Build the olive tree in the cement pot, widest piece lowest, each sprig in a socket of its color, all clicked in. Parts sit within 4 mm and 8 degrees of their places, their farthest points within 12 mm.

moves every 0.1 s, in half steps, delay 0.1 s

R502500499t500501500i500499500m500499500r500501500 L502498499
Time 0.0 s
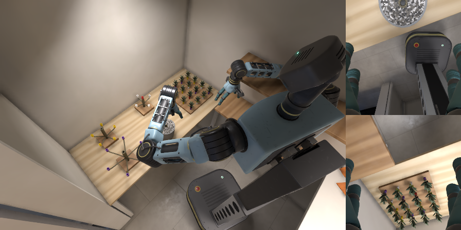C556 R583714425500600500408500460112t519434631i519566631m481566631r481434631e659667425 L499727397500600500591500540111t519566631i519434631m481434631r481566631e482678323

R494494499t500512500i500488500m500488500r500512500
R486488501
R464474505507502502500t500511500i500489500m500489500r500511500
R441458508515506506500t500510499i500490499m500490499r500510499
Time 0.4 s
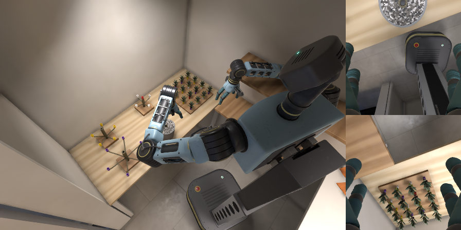C556 R581712425500600500408500460093t519446631i519555632m481555632r481445632e657666425 L499727397500600500591500540111t519566631i519434631m481434631r481566631e482678323

R420444514526508510500t500511500i500490500m500490500r500510500
R407432517534512514500t500511500i500489500m500489500r500511500 L500500497
R403428525539514515500t500512500i500489500m500489500r500511500
R404426533542514515500t500512500i500489500m500489500r500511500
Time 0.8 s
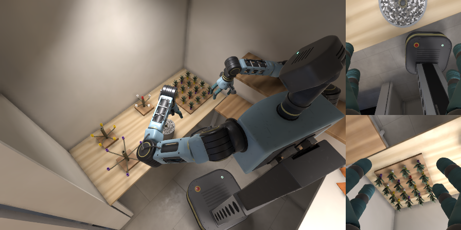C556 R567703428494599516406500465069t519459631i519543631m481543631r481457631e645663428 L499727397500600500591500540111t519566631i519434631m481434631r481566631e482678323

R419432545540514512500t500512500i500489500m500489500r500511500
R437442556537512512500t500511500i500489500m500489500r500511500
R458456557529508511500t500505500i500489500m500489500r500511500
R477470548521506507500t500505500i500495500m500495500r500505500
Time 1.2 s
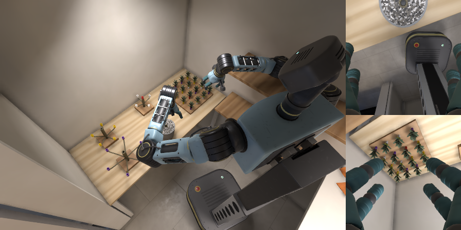C556 R555693437490593535404501472044t519472631i519531632m481531632r481469632e635658428 L499727397500600500591500540111t519566631i519434631m481434631r481566631e482678323

R490480533514504505500i500495500m500495500r500505500
R499490518507502502500t500509498i500489497m500489497r500511497
Rt500502499i500497499m500497499r500503499
Rt500499500
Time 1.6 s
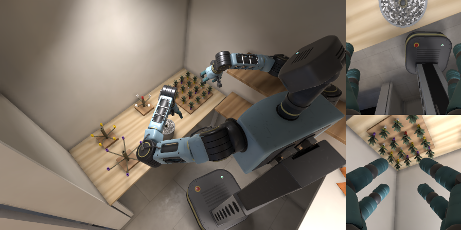C556 R553691441489591540404500473031t519477631i519524631m481524631r481476631e634657429 L499727397500600500591500540111t519566631i519434631m481434631r481566631e482678323

Ri500503501m500503501r500497501
hold
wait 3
R505500496
hold
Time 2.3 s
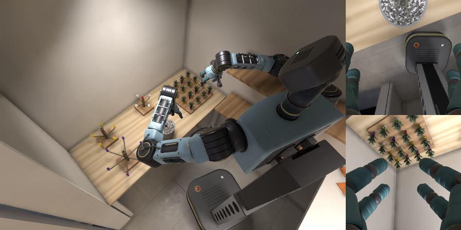C556 R553691441489591541404500473036t519474631i519526631m481526631r481474631e634657429 L499727397500600500591500540111t519566631i519434631m481434631r481566631e481678323

hold
R503498498
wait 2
L503494498t500493500i500507500m500507500r500493500
L503492498t500488500i500512500m500512500r500488500
L502492499t500488500i500512500m500512500r500488500
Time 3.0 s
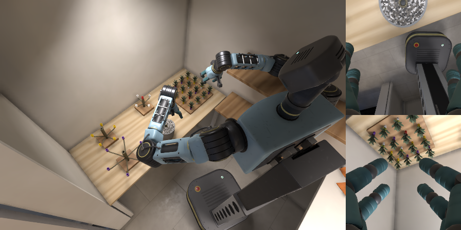C556 R553691441489591541404500473036t519474631i519526631m481526631r481474631e634657429 L499727397500600500591500540109t519563631i519437631m481437631r481563631e481678323

L502494499t500489500i500511500m500511500r500489500
Lt500489500i500511500m500511500r500489500
Lt500489500i500511500m500511500r500489500
Lt500489500i500511500m500511500r500489500
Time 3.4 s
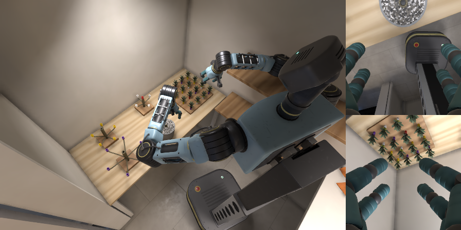C556 R554691441489591541404500473036t519474631i519526631m481526631r481474631e634657429 L499726397500600500591500540084t519550631i519449631m481449631r481551631e481678323

Lt500489500i500511500m500511500r500489500
Lt500489500i500511500m500511500r500489500
Lt500489500i500511500m500511500r500489500
L504498499t500495500i500511500m500511500r500489500
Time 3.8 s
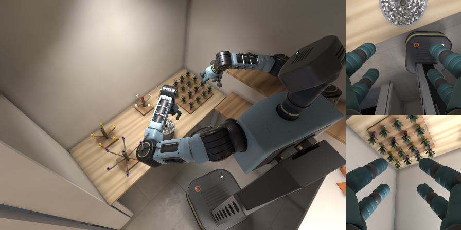C556 R553691441489591541404500473036t519474631i519526631m481526631r481474631e634657429 L499726397500600500591500540055t519535631i519463632m481463632r481537631e481678323

L506498498t500495500i500505500m500505500r500495500
Lt500499500
Lt500491498i500510498m500510498r500490498
L503498498t500499499i500502499m500502499r500498499
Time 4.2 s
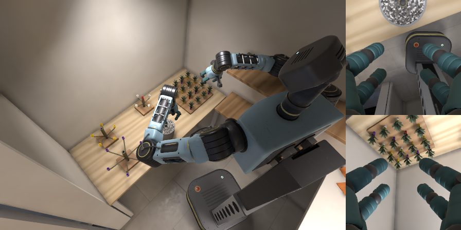C556 R553691441489591541404500473036t519474631i519526631m481526631r481474631e634657429 L499726397500600500591500540043t519529631i519470632m481470632r481530632e481678323

Lt500493498i500512497m500512497r500489497
Lt500503501i500498501m500498501r500502501
Lt500502501r500502501
Li500495501m500495501 B500500502
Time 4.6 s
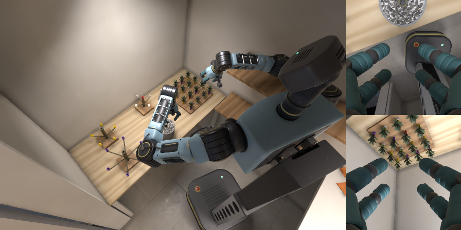C556 R554691441489591541404500473036t519474631i519526631m481526631r481474631e634657429 L499726397500600500591500540030t519524630i519477630m481477630r481523630e481678323

B501500508
B503500518
Lr500501500 B505499528
B506499536
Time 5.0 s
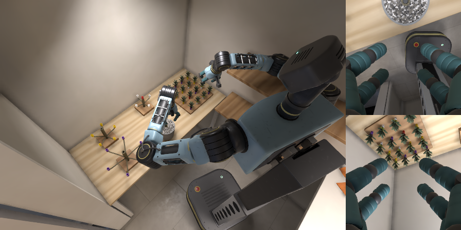C556 R551691440488591540404500471036t519474631i519526631m481526631r481474631e631657430 L497726395500600500590500543038t519527631i519473631m481473631r481527631e481678321

B507499544
B508499552
B509499560
B510500566
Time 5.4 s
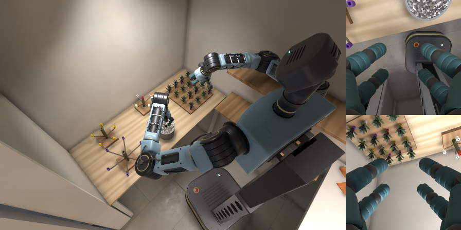C556 R532691435482591538410500457036t519474631i519526631m481526631r481474631e610657438 L486726382500600500583500556038t519527631i519473631m481473631r481528631e482678304

B511500571
B511499575
B512499578
B513499580
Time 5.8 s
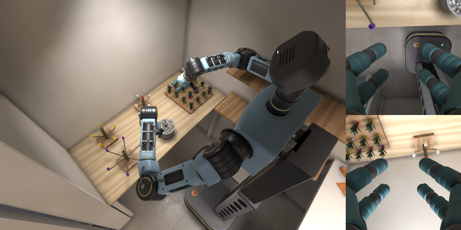C556 R507691422474591533422500438036t519474631i519526631m481526631r481474631e583657442 L474726361500600500569500573038t519527631i519472631m481472631r481528631e488678283

B513499581
B512499581
B512499580
B512499578
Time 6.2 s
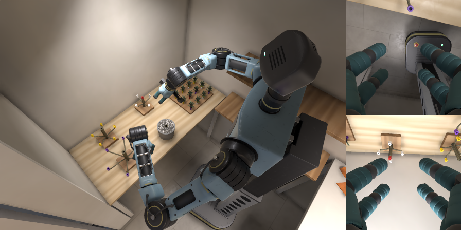C556 R484691402467591526439500421036t519474631i519526631m481526631r481474631e552657440 L467726335500600500549500587038t519527631i519472631m481472631r481528631e499678262

B511499575
B511499570
B510499564
B509499558
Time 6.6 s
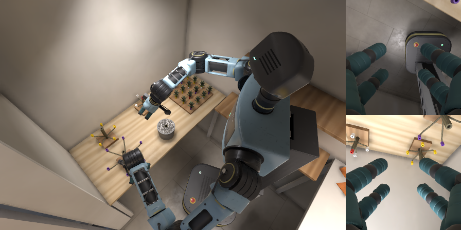C556 R468691380462591518458500409036t519474631i519526631m481526631r481474631e527657432 L466726310500600500529500596038t519527631i519472631m481472631r481528631e512678247

B508499551
B507499543
B505500534
B504500525
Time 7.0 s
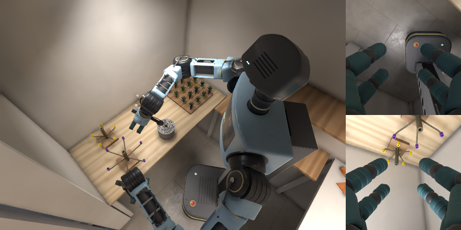C556 R460691363460591512472500404036t519474631i519526631m481526631r481474631e512657424 L468726294500600500514500599038t519527631i519472631m481472631r481528631e523678239

B502500516
B501500508
hold
hold
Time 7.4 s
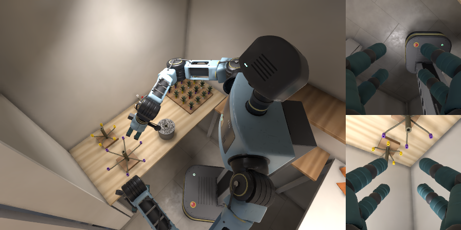C556 R458691358459591511476500403036t519474631i519526631m481526631r481474631e509657422 L469726289500600500510500599038t519527631i519472631m481472631r481528631e525678237

hold
hold
hold
R503500500
R500506500494508499500
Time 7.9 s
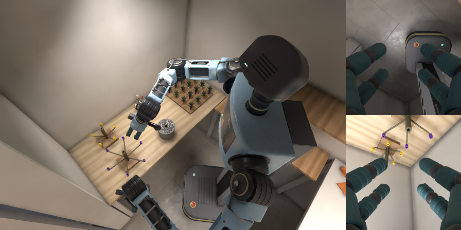C556 R458691358459591510476500403036t519474631i519526631m481526631r481474631e509657422 L469726289500600500510500599038t519527631i519472631m481472631r481528631e525678237

R493520498486522501500e502508499
R484540495474540500500e503512498
R474560492462562499500e505518496
R467580490450582498500e506526495
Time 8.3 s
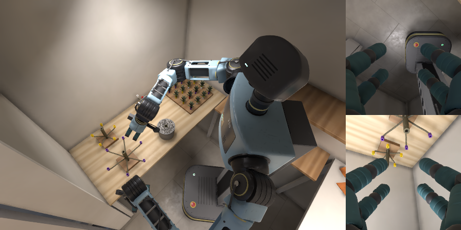C556 R456695357461592508463492408036t519474631i519526631m481526631r481474631e509658421 L469726289500600500510500599038t519527631i519472631m481472631r481528631e525678237

R460598491440600498500e509532495
R457612493434616496500e512540493
R456626499428630495500e514538495
R458634507427640493500e515542493
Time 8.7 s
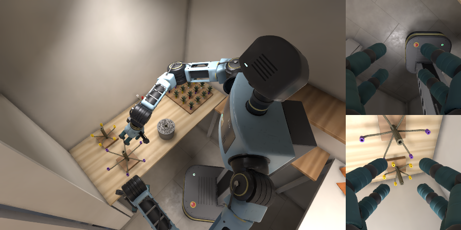C556 R450710355465594499421470447036t519474631i519526631m481526631r481474631e510664420 L469726289500600500510500599038t519527631i519472631m481472631r481528631e525678237

R461636515428644492500e518542494
R464634523430644491500e519544493
R472630529434638490500e519542493
R477620533438628492500e519538495
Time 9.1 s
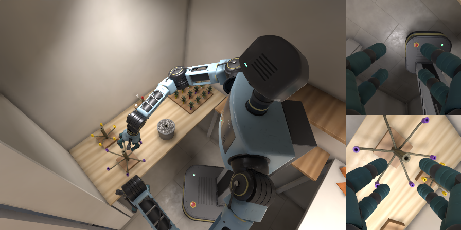C556 R443732357466594489409471530036t519474631i519526631m481526631r481474631e513670419 L469726289500600500510500599038t519527631i519472631m481472631r481528631e525678237

R484606535445614492500e519534495
R488588534454596493500e516528495
R493568531464576495500e512522496
R497548522475554497500e508514497
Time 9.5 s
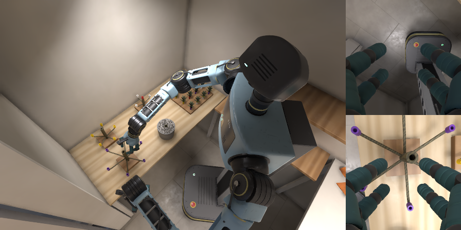C556 R440747361464592484439489579036t519474631i519526631m481526631r481474631e515674418 L469726289500600500510500599038t519527631i519472631m481472631r481528631e525678237

R499526516484532499500e506508498
hold
hold
hold
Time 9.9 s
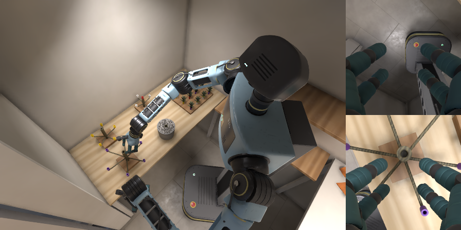C556 R439753363461591483459500591036t519474631i519526631m481526631r481474631e516676418 L469726289500600500510500599038t519527631i519472631m481472631r481528631e525678237

R503500500
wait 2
R500504500
R496514498
R492528496
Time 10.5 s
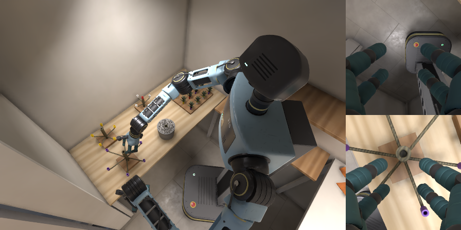C556 R439754364461591483460500592036t519474631i519526631m481526631r481474631e516676417 L469726289500600500510500599038t519527631i519472631m481472631r481528631e525678237

R488540494
R486548495
R488554494
R492550496
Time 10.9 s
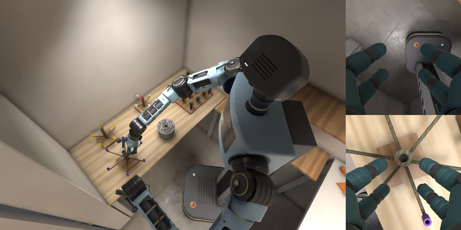C556 R436760363461591483460500592036t519474631i519526631m481526631r481474631e516679410 L469726289500600500510500599038t519527631i519472631m481472631r481528631e525678237

R496542498
R500530500500500500500
R503520500t500501500i500499500m500499500r500501500
R503512500t500505500i500495500m500495500r500505500
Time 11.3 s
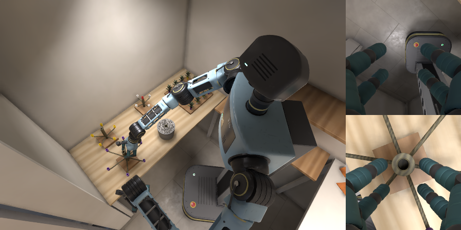C556 R435767362462591483460500591036t519474631i519526631m481526631r481474631e516680402 L469726289500600500510500599038t519527631i519472631m481472631r481528631e525678237

hold
R504502502t500505500i500495500m500495500r500505500
Rt500505500i500495500m500495500r500505500
Rt500505500i500495500m500495500r500505500
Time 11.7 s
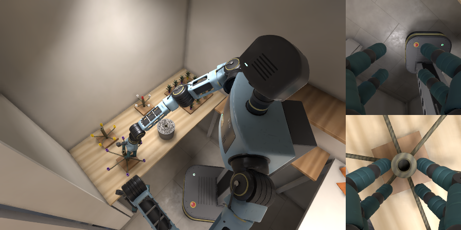C556 R435768362462591483460500591026t519479631i519521631m481521631r481479631e517681401 L469726289500600500510500599038t519527631i519472631m481472631r481528631e525678237

Rt500505500i500495500m500495500r500505500
Rt500502500i500499500m500495500r500505500
Rt500499500m500495500r500505500
Rt500499500m500495500r500505500
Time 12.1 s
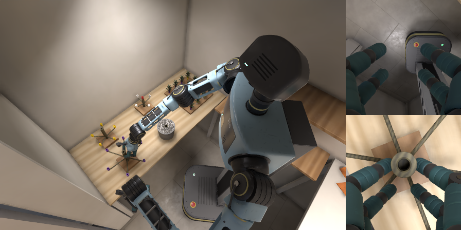C556 R435769362462591483460500591020t519483631i519519632m481516631r481484631e517681401 L469726289500600500510500599038t519527631i519472631m481472631r481528631e525678237

Rm500495500r500505500
Rt500509497i500487496m500490496r500510496
R503498500t500521491i500470485m500474485r500526485
Rt500531483i500457471m500463471r500537471
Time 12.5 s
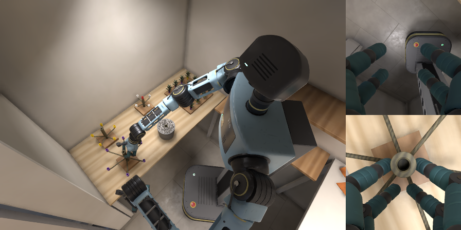C556 R435769362462591483460500591020t519482631i519518631m481510631r481490631e517681401 L469726289500600500510500599038t519527631i519472631m481472631r481528631e525678237

Rt500531481i500456467m500466471r500534471
Rt500531482i500455467m500466472r500534472
R504488502t500530482
R504474502
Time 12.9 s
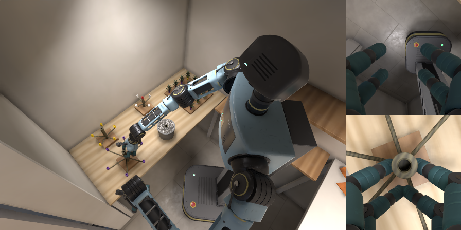C556 R435769362462591483460500592015t519485630i519517631m481505628r481495628e517681401 L469726289500600500510500599038t519527631i519472631m481472631r481528631e525678237

R506462505500498500500
R513456510
R528454526500492500500e506486584
R552452548500486500500
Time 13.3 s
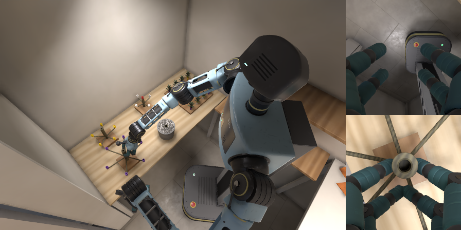C556 R436764362462591483459500591015t519485630i519517631m481505628r481495628e516680406 L469726289500600500510500599038t519527631i519472631m481472631r481528631e525678237

R577452570500476500500
R594448586500470500500
R603446595499466498500
R606444595499462498500e571452635
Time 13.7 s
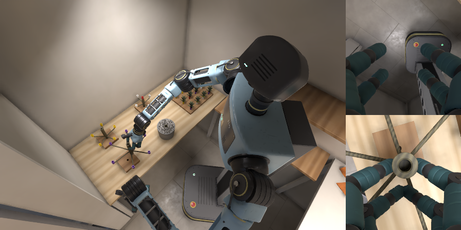C556 R447756373463591479448499586015t519485630i519517631m481505628r481495628e524676433 L469726289500600500510500599038t519527631i519472631m481472631r481528631e525678237

R608444594499460498500
R608444594499458498500
R608444594499458498500
R608444594499458498500
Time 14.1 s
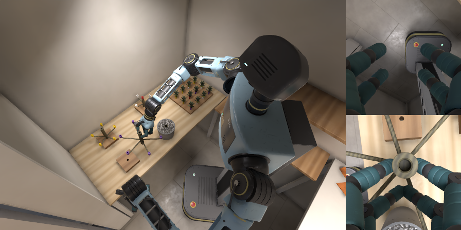C556 R461748386468591472433499574015t519485630i519517631m481505628r481495628e533669448 L469726289500600500510500599038t519527631i519472631m481472631r481528631e525678237

R609450592499458498500
R612458593500460497500
R608470591500462497500
R602484586499468498500
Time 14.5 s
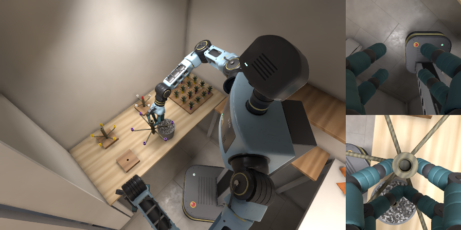C556 R478740401475591466418500558015t519485630i519517631m481505628r481495628e548659461 L469726289500600500510500599038t519527631i519472631m481472631r481528631e525678237

R583494572500474500500
R563500555500482500500
R540500535500488500500
R522500518
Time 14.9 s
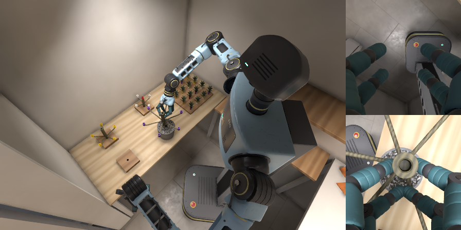C556 R492738414481591462411500545015t519485630i519517631m481505628r481495628e561652466 L469726289500600500510500599038t519527631i519472631m481472631r481528631e525678237

hold
hold
hold
hold
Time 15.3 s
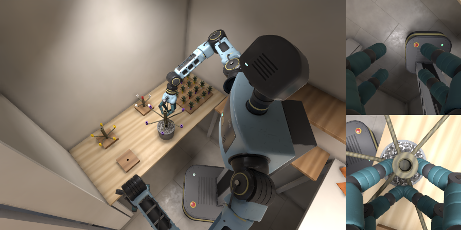C556 R494739416482591462409500542015t519485630i519517631m481505628r481495628e563650467 L469726289500600500510500599038t519527631i519472631m481472631r481528631e525678237

Rt500529483i500455466
hold
R502498496
hold
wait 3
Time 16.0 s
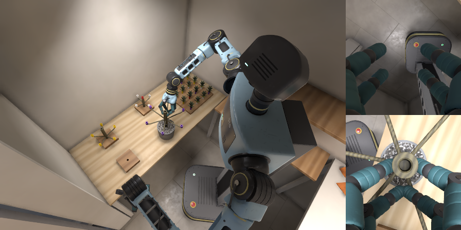C556 R494739416482591462409500542015t519485630i519517631m481505628r481495628e563650467 L469726289500600500510500599038t519527631i519472631m481472631r481528631e525678237

R502504499501498502500
R502512499501496502500
R503516498502494503500
R503518498502492503500
hold
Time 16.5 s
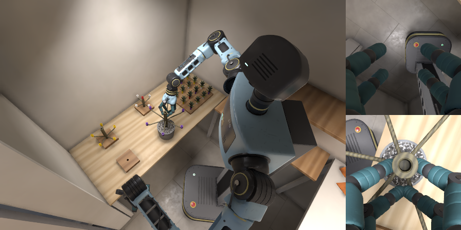C556 R494741416482591462408498540015t519485630i519517631m481505628r481495628e563651467 L469726289500600500510500599038t519527631i519472631m481472631r481528631e525678237

hold
hold
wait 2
R502500499
R502504499
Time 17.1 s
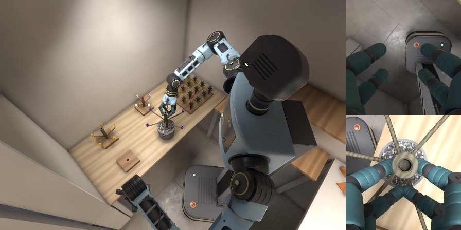C556 R494742416482591462408498538015t519485630i519517631m481505628r481495628e562652466 L469726289500600500510500599038t519527631i519472631m481472631r481528631e525678237

R502508499
R502510499
R502512499
R502512499
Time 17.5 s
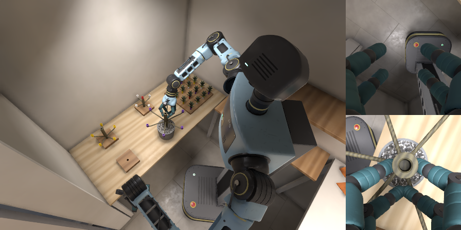C556 R494744416482591462408498538015t519485630i519517631m481505628r481495628e562653466 L469726289500600500510500599038t519527631i519472631m481472631r481528631e525678237

hold
R502504499
hold
hold
